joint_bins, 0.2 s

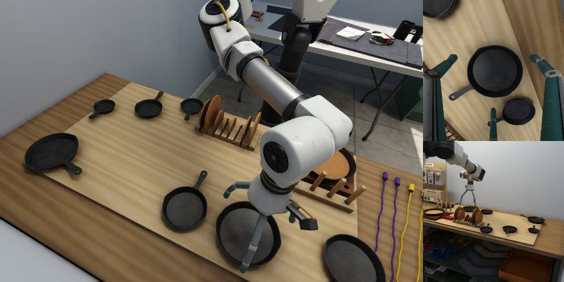R joints 60 39 -62 62 66 -86 111, 671 -406 75, 0 0 -100, -4 -100 0, 175, tips 0 -100 198, 86 50 198, -87 50 197. Torso joints 485. Base. Camera 845 -577 596, -66 18 -73, 20 98 6

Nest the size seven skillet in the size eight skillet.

126 128 128 126 127 131 128 255 128 128 128 128 128 128 128 128 128 128 128 128 128
